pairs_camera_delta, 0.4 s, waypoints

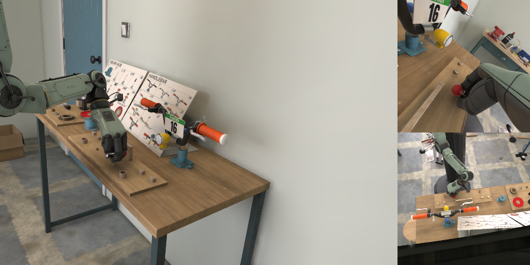R -291 80 1021, -11 93 35, 66 33 -67, 10, tips 20 41 148, 30 69 150, 7 71 149, -13 48 73. Base. Camera 498, 11 -94 -33

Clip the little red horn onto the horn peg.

position x=+2 y=-17 z=-6 rotation rx=-0.1 ry=+0.0 rz=+0.0 grip=-10 thumb thumb_x=+4 thumb_y=+31 thumb_z=-13 index index_x=-3 index_y=-18 index_z=-7 middle middle_x=+0 middle_y=-13 middle_z=-6 ring ring_x=+0 ring_y=+2 ring_z=-4 | base forward=+0 left=+0 turn_left=+0.0
